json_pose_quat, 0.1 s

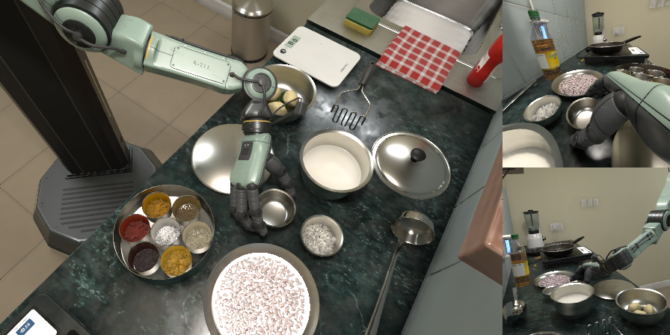R 488 592 933, 55 39 -74, 67 -73 11, 97, tips 20 -1 149, 27 117 150, 5 112 150, -16 112 146. Camera 767 447 1610, -49 14 -86, 17 98 7
{"arm": {"position": [0.488, 0.592, 0.933], "rotation": [0.080, -0.861, -0.358, -0.353], "gripper": 0.097, "thumb": [0.020, -0.001, 0.149], "index": [0.027, 0.117, 0.150], "middle": [0.005, 0.112, 0.150], "ring": [-0.016, 0.112, 0.146]}}

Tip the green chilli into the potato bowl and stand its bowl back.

{"arm": {"gripper": 0.103, "thumb": [0.020, -0.004, 0.149], "index": [0.027, 0.119, 0.150], "middle": [0.005, 0.117, 0.150], "ring": [-0.016, 0.118, 0.145]}}
